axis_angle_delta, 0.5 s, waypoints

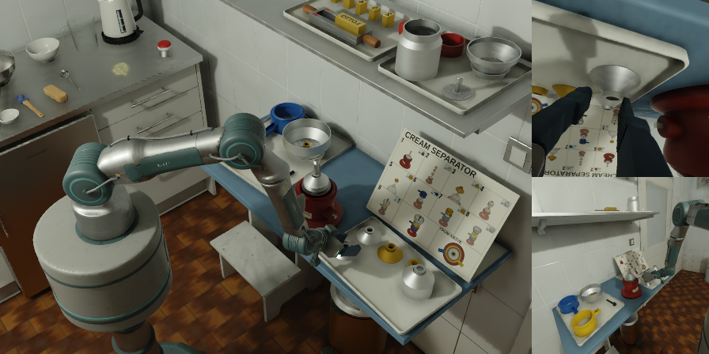R 679 -213 47, 76 23 -61, -19 97 12, 45. Base. Camera -69 -1250 1449, 32 67 -67, 89 -46 -4

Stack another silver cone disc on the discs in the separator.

position: 0.0 0.0 0.0; rotation: 0.55 0.35 -0.76 0.7; gripper: 2.1
base: 0.1 -0.1 0.0
